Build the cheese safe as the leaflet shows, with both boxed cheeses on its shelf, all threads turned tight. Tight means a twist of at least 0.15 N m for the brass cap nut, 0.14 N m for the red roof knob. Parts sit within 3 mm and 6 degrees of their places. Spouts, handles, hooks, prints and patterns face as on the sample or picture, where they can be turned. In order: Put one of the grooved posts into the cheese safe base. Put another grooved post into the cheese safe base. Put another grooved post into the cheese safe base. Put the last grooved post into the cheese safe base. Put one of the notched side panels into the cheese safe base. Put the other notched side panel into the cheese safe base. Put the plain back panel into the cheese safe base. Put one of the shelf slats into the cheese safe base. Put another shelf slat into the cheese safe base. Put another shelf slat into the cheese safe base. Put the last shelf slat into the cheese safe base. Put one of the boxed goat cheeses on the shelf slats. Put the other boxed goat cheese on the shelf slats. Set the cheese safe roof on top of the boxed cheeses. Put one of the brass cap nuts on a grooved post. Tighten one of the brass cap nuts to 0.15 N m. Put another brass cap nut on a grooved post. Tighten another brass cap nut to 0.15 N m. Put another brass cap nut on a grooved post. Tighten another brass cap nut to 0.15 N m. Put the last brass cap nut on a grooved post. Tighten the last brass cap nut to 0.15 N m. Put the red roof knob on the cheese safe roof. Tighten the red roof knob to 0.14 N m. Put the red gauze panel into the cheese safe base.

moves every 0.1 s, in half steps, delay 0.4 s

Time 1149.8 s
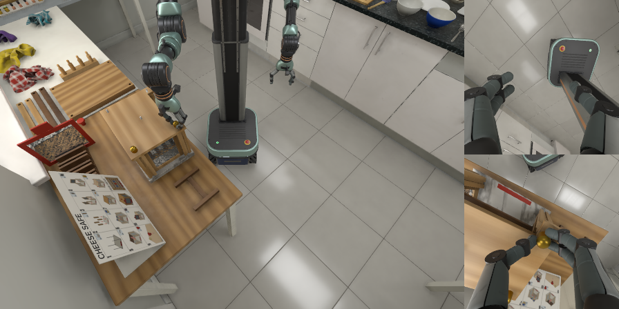C559 R442673394500600500590501457012t500486644i512514645m488516646e440626473 L567725510500600500400500500090t500554645i512447647m488447647e571620574

R498496501500610500500t500514494i500490496
R498496501500610500500
R498496501500612500500t500514494m500487495
R498496501500610500500
R498496501500612500500t500513495i500491497
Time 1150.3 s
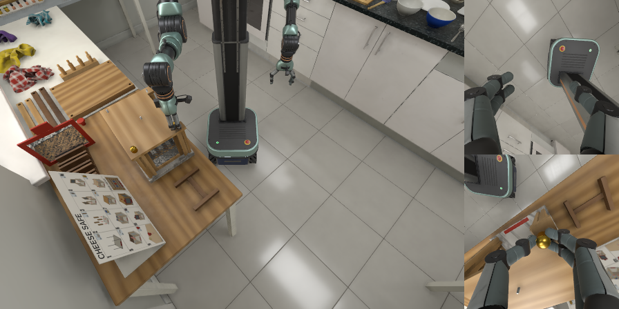C559 R443673395500600501509501400013t500485644i512514645m488516646e441627473 L567725510500600500400500500090t500554645i512447647m488447647e571620574

R498496501499610503500
R498496501501610502500i500492497m500488496
R499496503500608500500t500513494
R498496501500610500500t500512495i500493497m500489496
R498496501500612500500t500511495
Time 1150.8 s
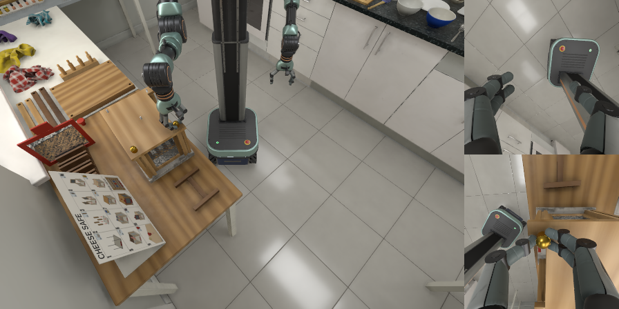C559 R443673394501600500419501442013t500485644i512513645m488516646e441626473 L567725509500600500400500500090t500554645i512447647m488447647e571620574

R497496504498608501500
R496496502498612501500i500494497m500490496
R498496501500612500500
R498496501500604500500
R499496503500564500500
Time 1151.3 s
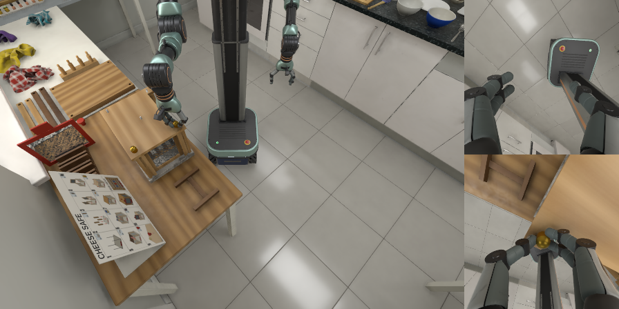C559 R443673393500600500409500541013t500485645i512513646m488516646e441626472 L567725509500600500400500500090t500554645i512447647m488447647e571620574

Rt500512495i500492497m500488495
hold
hold
hold
hold
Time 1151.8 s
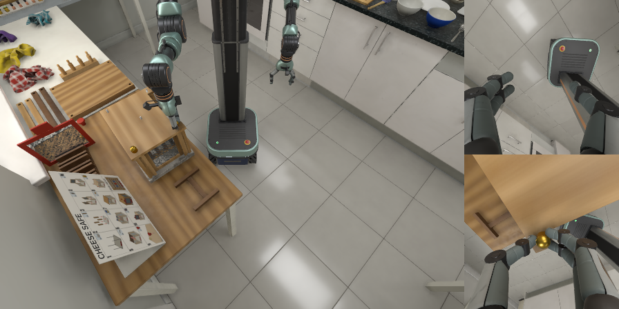C559 R442673393500600500475500597013t500485644i512514645m488516646e441626472 L567725510500600500400500500090t500554645i512447647m488447647e571620574

R501494502
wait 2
R502492504500494500500t500507498i500496499m500494498
R502492504500480500500t500499500i500499500m500499500
R502494504499444498500t500499500i500501500m500502500
R504494503499408498500t500498500i500502500m500503500
R502496504498394501500t500497499i500503499m500504499
R502498504498392501500t500495500i500505500m500505500
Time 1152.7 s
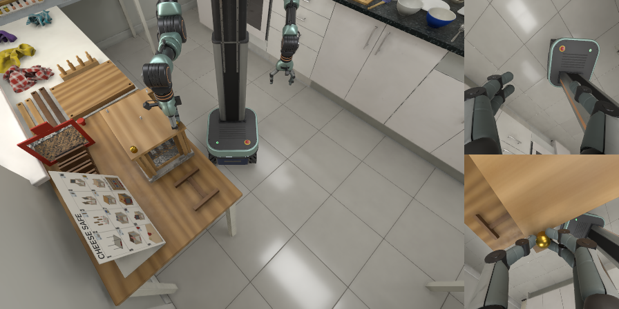C559 R443673393500600500474500597014t500484645i512514646m488516646e441626472 L567725509500600500400500500090t500554645i512447647m488447647e571620574

R500500504500392500500t500495500i500506500
R500500504500390500500t500496501
R498500505500390500500m500502500
R498498505500390500500i500501500
R498498505500392500500
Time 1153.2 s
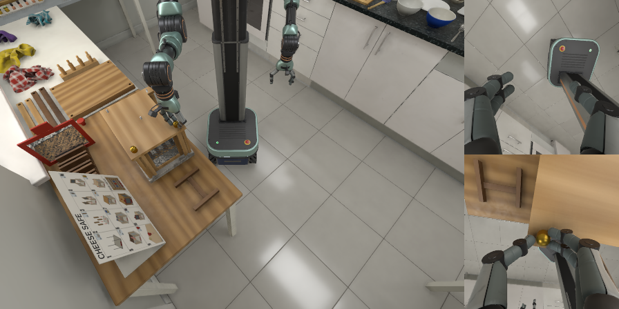C559 R443672394500600499413500550022t500480644i512519646m488520646e441626472 L567725510500600500400500500090t500554645i512447647m488447647e571620574

R497498504500390500500t500499500
R497498504500390500500
R497498504500390500500
R497498504500392500500
R496498502500392500500
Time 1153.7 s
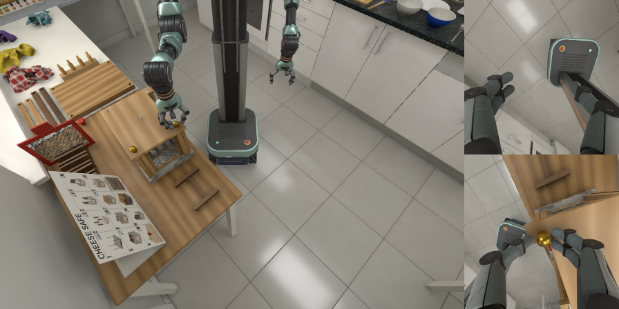C559 R443672394500600500413500451030t500476645i512523646m488523646e441626473 L567725510500600500400500500090t500554645i512447647m488447647e571620574

R496498502500388500500
R496498502500392500500
R496498502500392500500
R498498501500390500500
R498498501500390500500
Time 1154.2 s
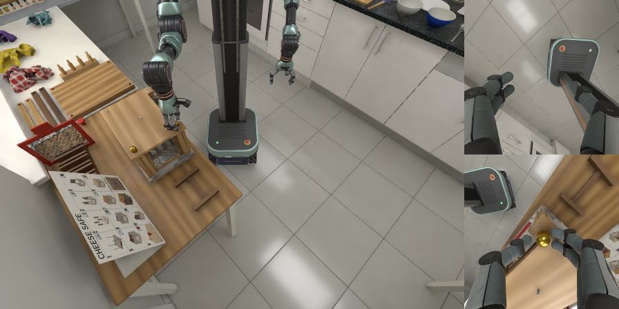C559 R443672395500600500498500400031t500475645i512523646m488523646e441626473 L567725510500600500400500500090t500554645i512447647m488447647e571620574

R497498499500392500500
R497498499500390500500
R500498500500390500500
R500498500500392500500
R502498499500392500500
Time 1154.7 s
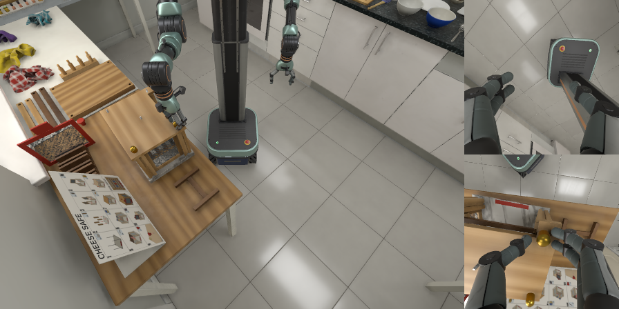C559 R442672394500600500585501447031t500475645i512523646m488523646e440626473 L567725510500600500400500500090t500554645i512447647m488447647e571620574

R502498499500390500500
R500498500499392498500
R501498502500392500500
R501498502500400500500
R501498502500434500500
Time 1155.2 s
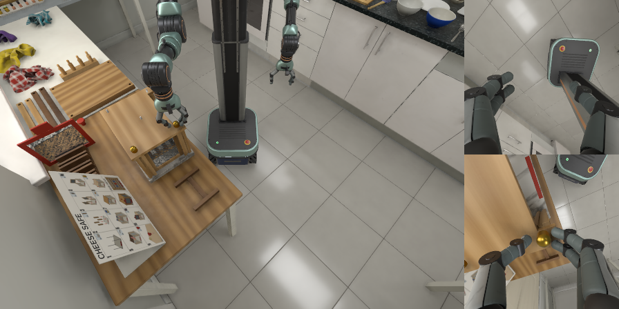C559 R442672394499600500589501546031t500475645i512523646m488523646e440626472 L567725510500600500400500500090t500554645i512447647m488447647e571620574

hold
hold
hold
hold
hold
